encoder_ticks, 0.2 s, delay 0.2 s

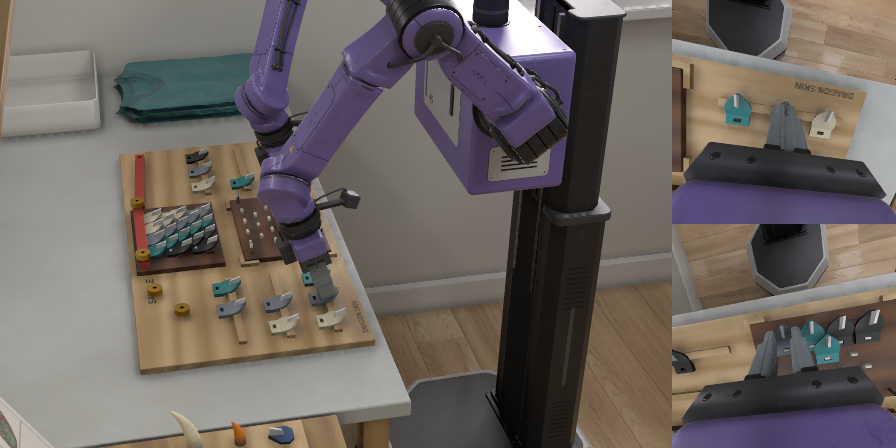R joints 135 2 34 108 -6 -60 60, 376 -57 47, -29 0 -96, 1 100 0, 22. L joints 143 13 8 115 -5 -56 32, 391 241 37, -30 0 -96, 1 100 0, 3. Torso joints 681. Base. Camera 708 1709 1044, -19 -84 -51, -98 22 0
3589,2076,2431,3280,1985,1367,2736,22,3676,2196,2138,3358,1986,1406,2407,3,681,0,0,2048

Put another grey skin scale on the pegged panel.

3617,2140,2412,3274,1987,1296,2722,46,3739,2159,2201,3357,2064,1325,2469,0,681,0,0,2048
